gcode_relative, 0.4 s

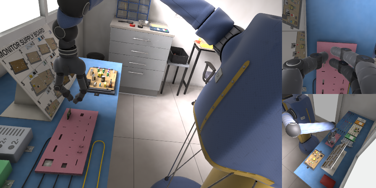R 693 4 92, -6 -2 -100, -99 -15 6, 2, tips 0 -13 176, 15 13 177, -15 11 177. Camera 427 577 531, 0 -84 -53, -98 -11 17

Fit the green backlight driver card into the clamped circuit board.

G91 G1 X4.6 Y30.9 Z-20.4 A0.1 B-0.1 C0.0 S5.7
